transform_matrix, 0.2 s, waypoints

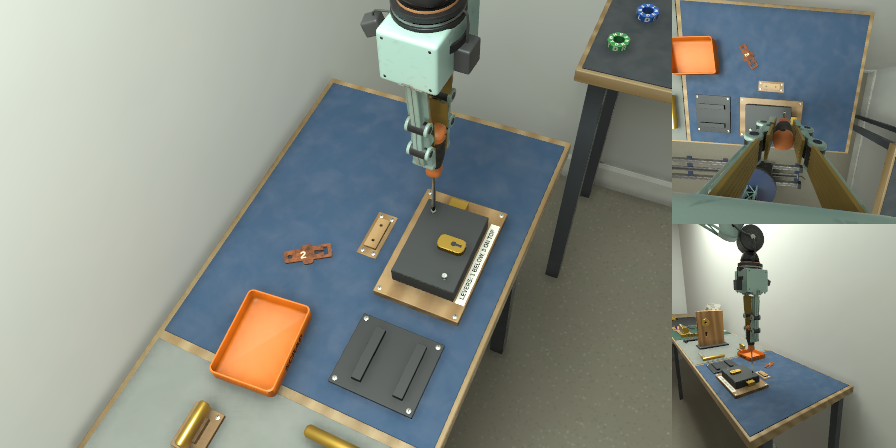R 955 -267 214, 0 1 -100, -7 -100 -1, 32. Camera 683 345 990, 35 -46 -82, -88 -45 -13
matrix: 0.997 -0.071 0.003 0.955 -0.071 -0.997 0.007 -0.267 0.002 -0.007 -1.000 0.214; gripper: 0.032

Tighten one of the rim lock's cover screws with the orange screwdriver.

matrix: 0.997 0.078 0.005 0.955 0.078 -0.997 0.008 -0.266 0.006 -0.008 -1.000 0.220; gripper: 0.000
